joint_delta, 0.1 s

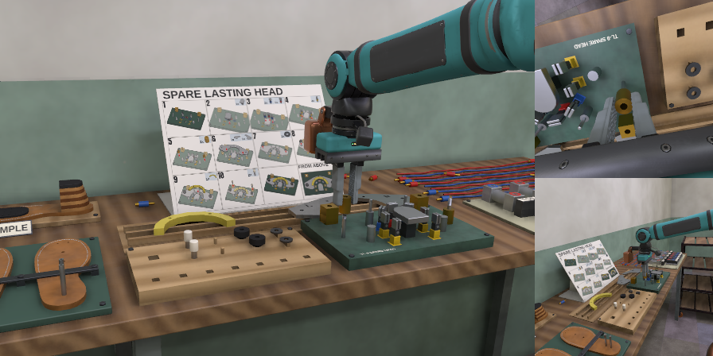R joints 56 4 99 0 77 -1, 422 -526 78, 0 0 -100, 82 57 1, 21. Base. Camera 348 403 379, 23 -93 -28, -97 -24 2

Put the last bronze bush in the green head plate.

R500500506500494500479 B500500500
